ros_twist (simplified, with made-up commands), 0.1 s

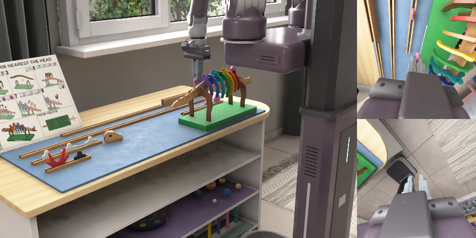R 145 -441 1008, 0 0 -100, -47 -88 0, 16. L 421 -19 898, 1 -1 -100, -100 0 -1, 5. Base. Camera -695 1237 1280, 66 -68 -31, -72 -69 -2

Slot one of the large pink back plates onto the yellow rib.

right_twist: {linear: {x: 0.000, y: 0.000, z: 0.000}, angular: {x: 0.00, y: 0.00, z: 0.00}}
right_gripper: {position: 0.016}
left_twist: {linear: {x: -0.143, y: -0.076, z: 0.194}, angular: {x: 0.00, y: 0.00, z: 0.00}}
left_gripper: {position: 0.000}
cmd_vel: {linear: {x: 0.000, y: 0.000}, angular: {z: 0.00}}
